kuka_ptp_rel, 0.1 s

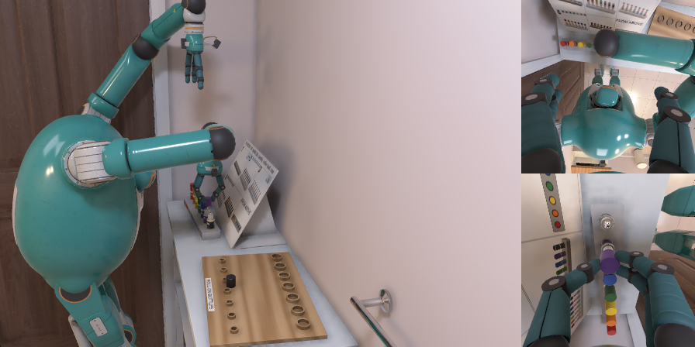R joints 101 36 -82 101 -79 82 84, 378 4 123, -7 0 -100, -100 -1 7, 16, tips 0 -17 144, 12 17 146, -12 16 146. L joints 148 37 -84 62 -42 114 -24, 339 -4 528, 0 0 -100, 0 -100 0, 126, tips 0 75 145, 12 -74 147, -12 -74 147. Torso joints 486. Base. Camera 30 -1487 723, 32 89 -32, 94 -33 3

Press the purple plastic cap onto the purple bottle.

R: PTP_REL {A1 -0.38, A2 -0.17, A3 -0.30, A4 -0.06, A5 -0.46, A6 -0.34, A7 0.00}
R: GRIP(1.3)
